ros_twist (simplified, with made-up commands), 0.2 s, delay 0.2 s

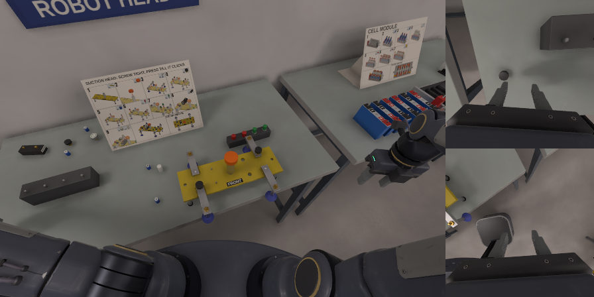R 325 -419 1068, 0 0 -100, -10 -100 0, 50. L 210 739 948, 0 -1 -100, 23 -97 1, 50. Base. Head 1 54. Camera 45 3 1595, 59 1 -81, 3 -100 0

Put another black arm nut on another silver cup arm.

right_twist: {linear: {x: 0.000, y: 0.000, z: 0.000}, angular: {x: 0.00, y: 0.00, z: 0.00}}
right_gripper: {position: 0.050}
left_twist: {linear: {x: -0.008, y: 0.039, z: -0.039}, angular: {x: 0.01, y: 0.01, z: 0.13}}
left_gripper: {position: 0.050}
cmd_vel: {linear: {x: 0.000, y: 0.000}, angular: {z: 0.00}}
head: {pan: 0.00, tilt: 0.00}
